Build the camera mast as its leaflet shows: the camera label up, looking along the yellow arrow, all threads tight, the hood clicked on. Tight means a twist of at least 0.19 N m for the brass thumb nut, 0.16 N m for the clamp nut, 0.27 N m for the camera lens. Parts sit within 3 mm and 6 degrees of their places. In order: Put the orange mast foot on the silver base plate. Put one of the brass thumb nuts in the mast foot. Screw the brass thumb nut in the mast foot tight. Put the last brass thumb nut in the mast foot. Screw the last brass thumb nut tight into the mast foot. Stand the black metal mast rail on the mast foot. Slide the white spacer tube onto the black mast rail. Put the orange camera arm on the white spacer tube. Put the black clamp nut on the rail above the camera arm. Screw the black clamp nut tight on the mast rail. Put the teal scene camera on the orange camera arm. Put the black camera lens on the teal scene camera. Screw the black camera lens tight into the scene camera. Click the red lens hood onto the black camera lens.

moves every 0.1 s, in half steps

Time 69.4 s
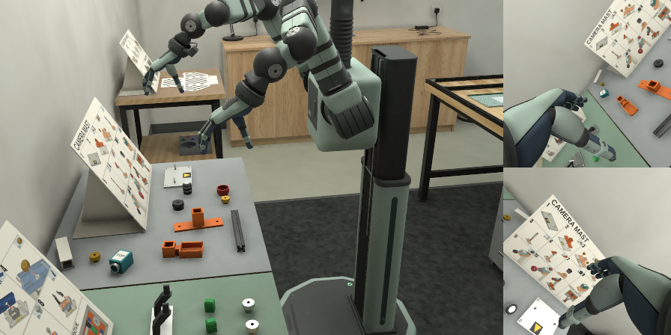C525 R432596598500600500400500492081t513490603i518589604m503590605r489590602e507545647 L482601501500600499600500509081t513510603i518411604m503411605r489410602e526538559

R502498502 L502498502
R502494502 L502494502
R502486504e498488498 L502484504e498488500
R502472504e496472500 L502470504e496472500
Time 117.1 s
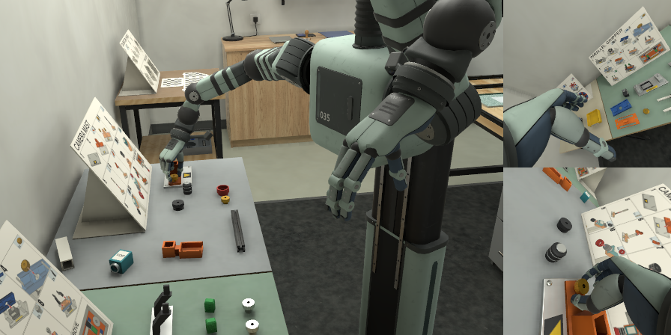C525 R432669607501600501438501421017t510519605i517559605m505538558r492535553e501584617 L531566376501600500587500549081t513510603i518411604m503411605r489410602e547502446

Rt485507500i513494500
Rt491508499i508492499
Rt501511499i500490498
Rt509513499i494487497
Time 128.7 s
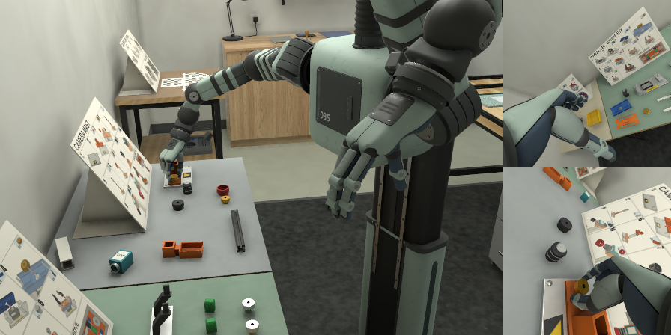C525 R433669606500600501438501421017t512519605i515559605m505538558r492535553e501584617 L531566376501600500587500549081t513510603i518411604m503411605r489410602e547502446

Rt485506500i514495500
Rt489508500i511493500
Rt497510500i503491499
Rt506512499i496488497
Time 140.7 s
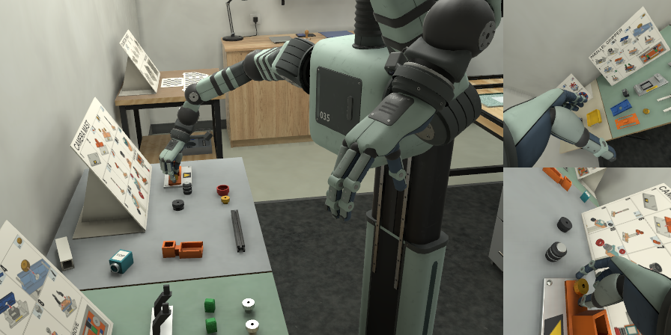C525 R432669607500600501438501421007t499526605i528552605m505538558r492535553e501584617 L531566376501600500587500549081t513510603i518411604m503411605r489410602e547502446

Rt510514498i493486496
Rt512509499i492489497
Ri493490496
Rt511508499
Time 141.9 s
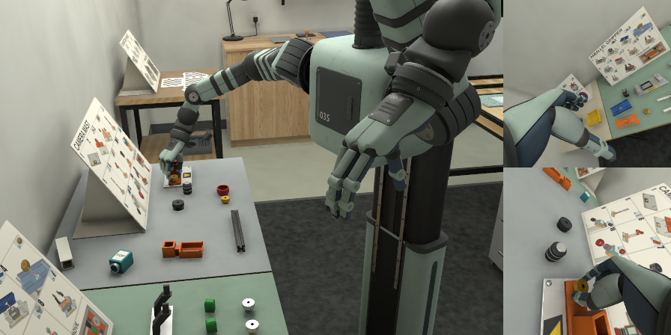C525 R432669606500600501438501421012t514523605i514556606m505538558r492535553e501584617 L531566376501600500587500549081t513510603i518411604m503411605r489410602e547502446

Rt501495500i498504500
Rt498496499i500503499
Rt493498500i506501500
Rt487502500i512497500
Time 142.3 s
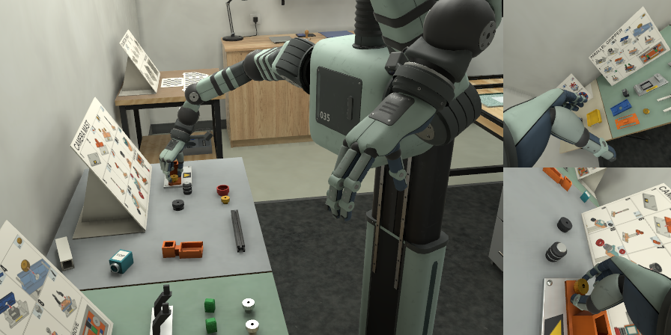C525 R432669607500600501438501421017t511519604i516559605m505538558r492535553e501584617 L531566376501600500587500549081t513510603i518411604m503411605r489410602e547502446

Rt485506500i514494500
Rt490508500i510493500
Rt499510500i502491499
Rt508513499i495487497
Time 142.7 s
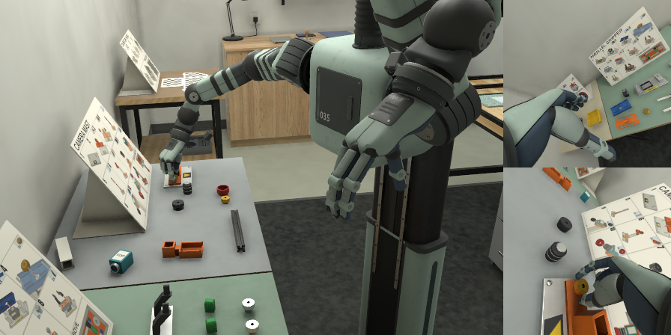C525 R432669606500600501438501421005t500527605i527551605m505538558r492535553e501584617 L531566376501600500587500549081t513510603i518411604m503411605r489410602e547502446

Rt511514498i492486496
Rt511508499i493489496
Rt511508499i493490496
Rt512508498
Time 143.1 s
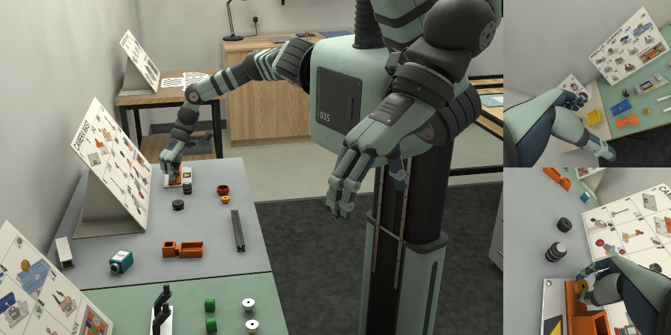C525 R432669606500600500438501421005t503527605i524551606m505538558r492535553e501584617 L531566376501600500587500549081t513510603i518411604m503411605r489410602e547502446

Rt512510497i494489495
Rt512511496i494489495
Ri493488495
Rt511513495
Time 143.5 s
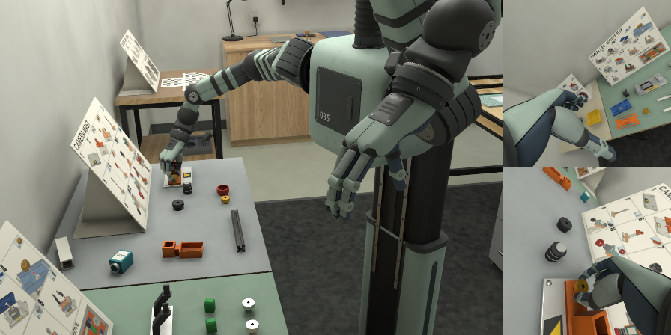C525 R432669606500600500438501421010t510524605i518554606m505538558r492535553e501584617 L531566376501600500587500549081t513510603i518411604m503411605r489410602e547502446

R504498500i496486495
Rt507515495
Rt502499500i498501500
Rt501495500i498504500
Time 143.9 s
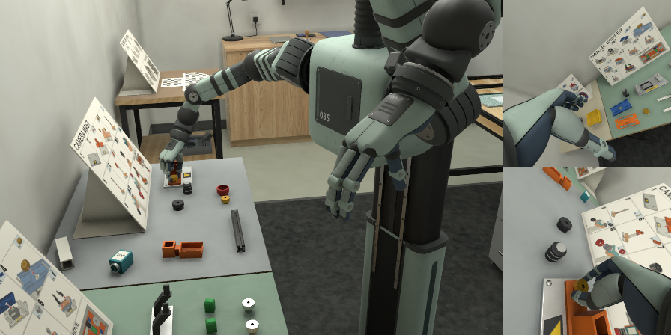C525 R432669606500600501438501421012t515523605i513556606m505538558r492535553e501584617 L531566376501600500587500549081t513510603i518411604m503411605r489410602e547502446

Rt500495500i499504500
Rt496496499i504502499
Rt489500500i510499500
Rt485505500i514495500
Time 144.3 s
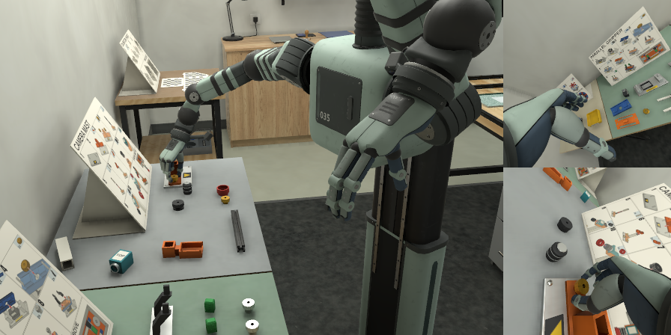C525 R433669607501600501438501421017t508519605i519559605m505538558r492535553e501584617 L531566376501600500587500549081t513510603i518411604m503411605r489410602e547502446

Rt486507500i512494500
Rt495509500i505492499
Rt504512499i497489498
Rt510514498i492486496
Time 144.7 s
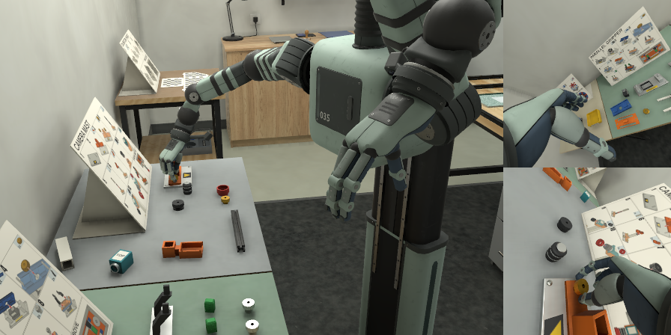C525 R432669606500600501438501421003t501529605i526550605m505538558r492535553e501584617 L531566376501600500587500549081t513510603i518411604m503411605r489410602e547502446

Rt512509499
hold
R502498500t512508498i494490496
Rt512509497
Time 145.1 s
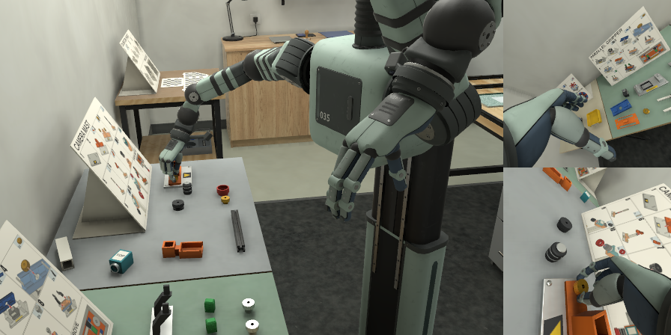C525 R432669606500600501438501421006t504527605i523552605m505538558r492535553e501584617 L531566376501600500587500549081t513510603i518411604m503411605r489410602e547502446

Rt512511496i494489495
Rt511512496i494488495
Rt511513496i494487495
Rt510514495i495487495
